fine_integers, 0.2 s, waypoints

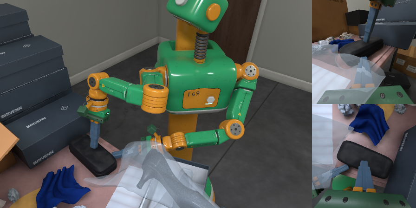R 221 -391 65, 26 -17 -95, -52 -85 1, 0. L 237 -322 18, -3 -97 -23, -100 3 4, 0. Camera 835 -253 684, -80 10 -60, 11 99 1
22071,-39136,6451,28955,-8180,4655,0,23666,-32169,1841,13683,-13651,10441,0

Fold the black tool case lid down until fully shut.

22071,-39133,6451,29044,-8222,4542,2,23725,-32235,1849,13701,-13665,10433,0
